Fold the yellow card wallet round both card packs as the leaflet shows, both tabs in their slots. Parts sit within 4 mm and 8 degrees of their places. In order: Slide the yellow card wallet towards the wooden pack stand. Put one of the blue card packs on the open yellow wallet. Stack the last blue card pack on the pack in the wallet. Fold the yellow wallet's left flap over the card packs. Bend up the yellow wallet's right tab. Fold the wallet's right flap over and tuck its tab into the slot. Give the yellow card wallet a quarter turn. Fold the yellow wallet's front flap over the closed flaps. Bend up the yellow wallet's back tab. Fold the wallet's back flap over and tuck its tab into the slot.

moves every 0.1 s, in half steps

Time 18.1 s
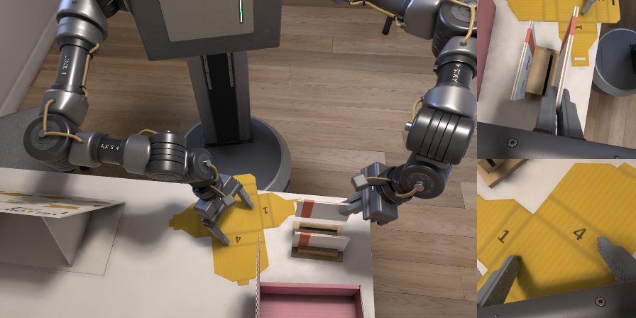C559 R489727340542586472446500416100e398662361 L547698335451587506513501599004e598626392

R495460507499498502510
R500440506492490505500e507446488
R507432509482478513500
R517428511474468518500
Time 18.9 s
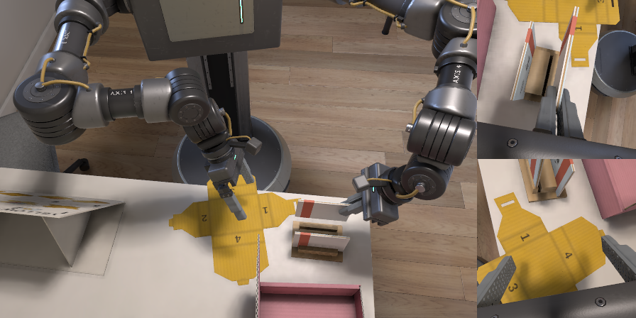C559 R496697344536584459489460409110e412630358 L546698336449585508512498599004e598627392

R528424511465460523500e554392521 L456466509531488525500
R526426510465460525500e548400525 L444460511539484532500e469502480
R528424511465458525500e543418527 L440456511544482536500
R529426513465460523500e534432528 L440452511543482538500
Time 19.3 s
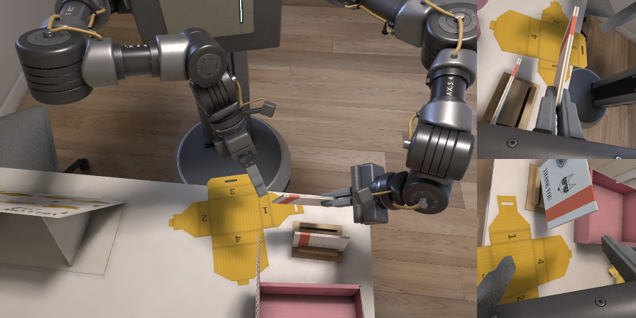C559 R502681346536578448525438425110e422609363 L534689338428566523504471595004e591627387

R530426511465460523500e531432531 L441452509543484538500e487526489
R528430511468462522500e526424538 L445454509540486535500e496534494
R524440509473466520500e520430538 L452458507535486531500
R513464505483480511500 L473476505521490519500
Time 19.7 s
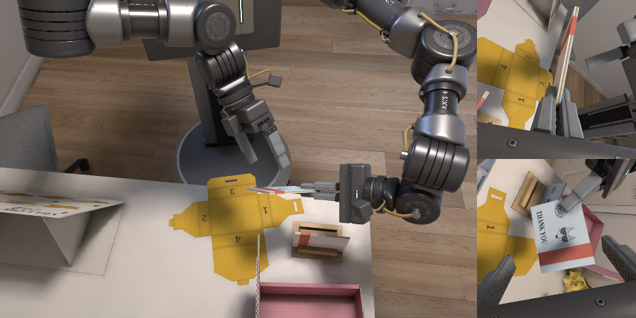C559 R507667349539571441552430450110e428594371 L523679340413539529504446584004e590635385

R506488502 L494492500508496507500
R500500500500500500500
L498500499
hold
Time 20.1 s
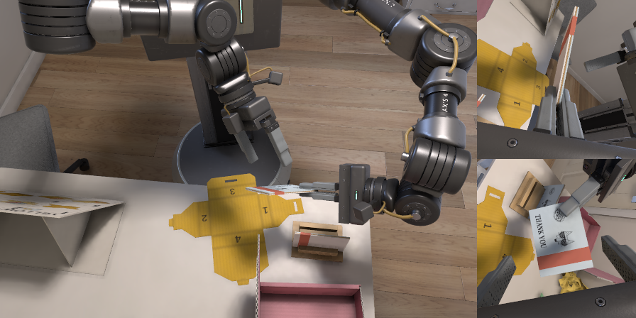C559 R508667349539571441553430451110e428593371 L523679339412538529504445583004e590637385

hold
hold
R500500500
R502500501
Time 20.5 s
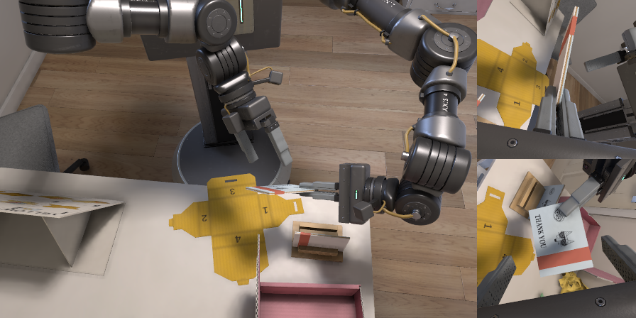C559 R508667349539571441552430451110e428593371 L523679339412538529504445583004e590637385

hold
hold
hold
hold
R510514485
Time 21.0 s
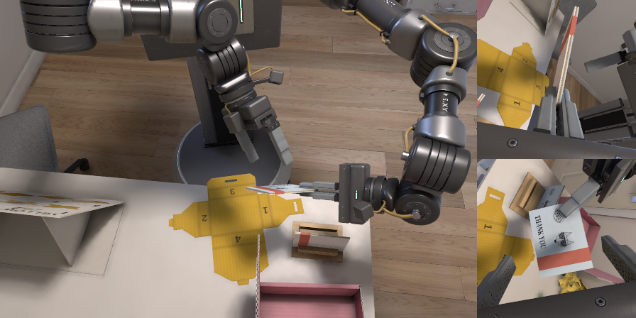C559 R508667349539571441552430451110e429593371 L523679339412538529504445583004e590637385

R522530470
R526534467
R520532469
R516528476
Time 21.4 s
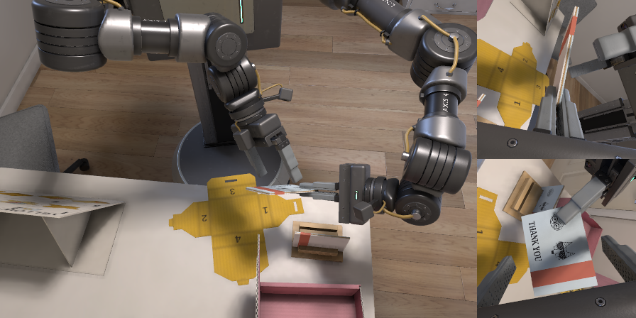C559 R513673342539571441552430451110e432600369 L523679339412538529504445583004e590637385

R512522481500500500475
R508512490
hold
L500500500
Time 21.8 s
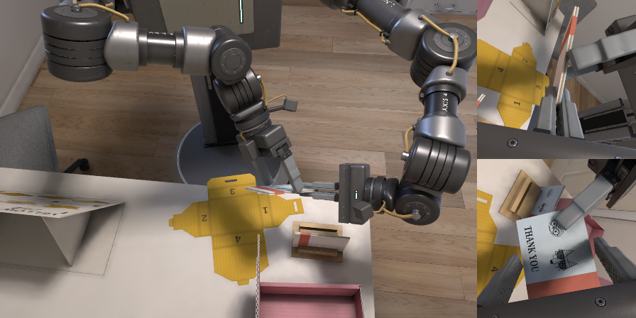C559 R515677339539571441552430451092e433603368 L523679339412538529504445583004e590637385

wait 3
R500498500
hold
hold
L499500502500500500522
hold
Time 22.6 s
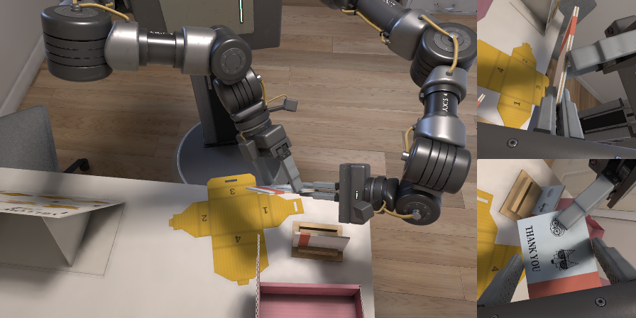C559 R515677340539571441553431451087e433603368 L523679339412537529504445583007e590637385

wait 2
L498500499
hold
L500500500
hold
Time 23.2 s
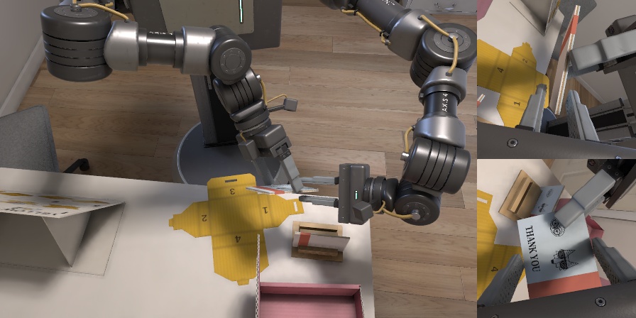C559 R515677340539571441552430451087e433603368 L523679339412537529504445583026e590637385

L504498500
L522490493
L542480486
L557474479
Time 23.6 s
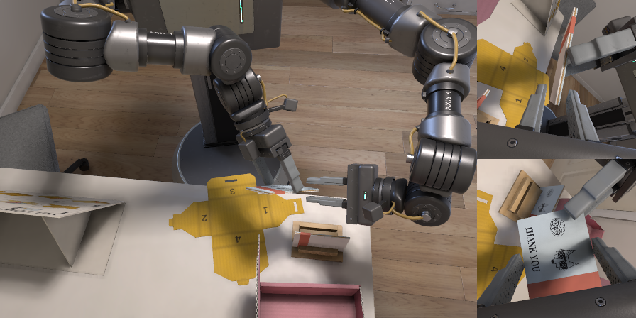C559 R515677340539571441552430451087e433603368 L528677338412537529504445583026e589632385

R495502502503502497500 L565476476497500497500
R476514506522508493500 L552494475485506488500
R457530511543516489500 L535518475474512477500
R444544513555522485500 L521534472463516469500
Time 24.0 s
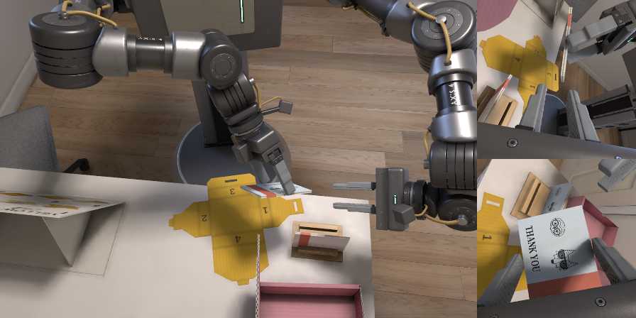C559 R510680341539578451546437437087e426606365 L539676333417548528504453588026e584622383

R439556513560524484500 L516540470456516464500
R440576516561524485500 L518540469455516461500
R444594517560522484500 L521540467455518461500
R449608517555522485500 L518540469456518464500
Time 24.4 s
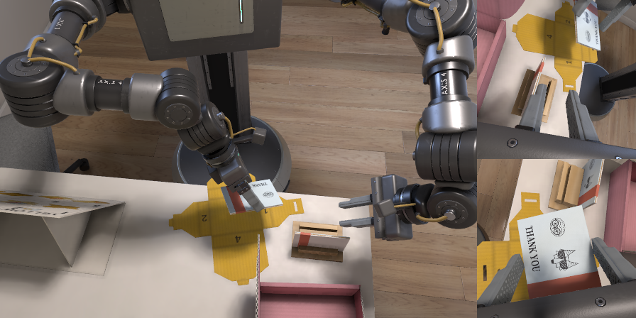C559 R497696344543588481526468409087e408622359 L543685326437576517507484598026e581615383

R452612514553520486500 L516534470461514468500
R461596513543516489500 L509518482477508481500
R470572510531512492500 L504506495492502493500
R485538507517506496500
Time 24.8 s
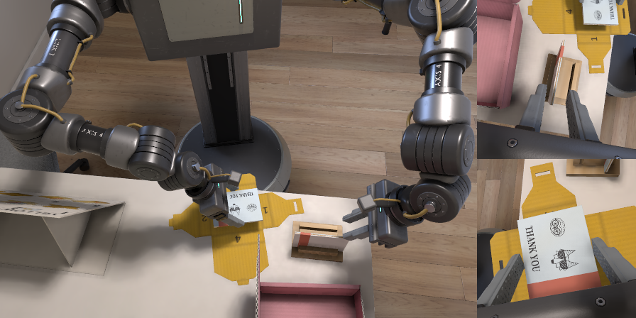C559 R489717347549587504512498401087e396642358 L545690321451587506513500599026e582612385

R495512502
R500500500
hold
R500502500
